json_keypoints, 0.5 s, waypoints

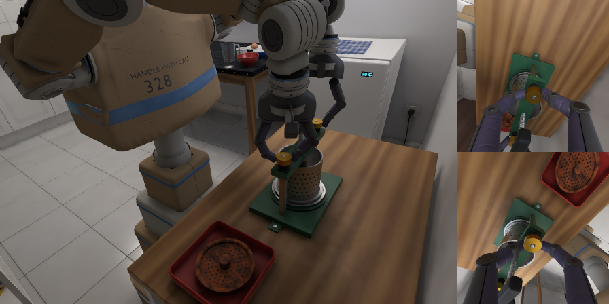R 457 -83 167, -10 15 -98, -88 -48 1, 20, tips 0 -19 145, 0 18 146. L 458 81 168, 5 -16 -99, 94 34 -1, 21, tips 0 20 145, 0 -17 146. Base. Camera 640 -469 459, -53 65 -54, 80 59 -9
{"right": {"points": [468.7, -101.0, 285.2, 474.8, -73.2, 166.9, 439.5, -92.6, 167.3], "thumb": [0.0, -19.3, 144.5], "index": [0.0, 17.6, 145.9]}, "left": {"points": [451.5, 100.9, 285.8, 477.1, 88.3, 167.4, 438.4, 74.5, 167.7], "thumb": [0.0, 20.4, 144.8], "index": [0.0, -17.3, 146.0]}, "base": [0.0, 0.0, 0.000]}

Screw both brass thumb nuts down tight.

{"right": {"points": [469.0, -102.0, 285.3, 469.1, -77.7, 167.1, 446.5, -89.9, 167.3], "thumb": [0.0, 14.7, 123.9], "index": [0.0, -34.2, 105.8]}, "left": {"points": [457.9, 101.6, 286.2, 471.1, 81.2, 167.9, 444.6, 80.2, 168.1], "thumb": [0.0, -14.7, 124.0], "index": [0.0, 33.6, 106.0]}, "base": [0.1, 0.0, 0.000]}
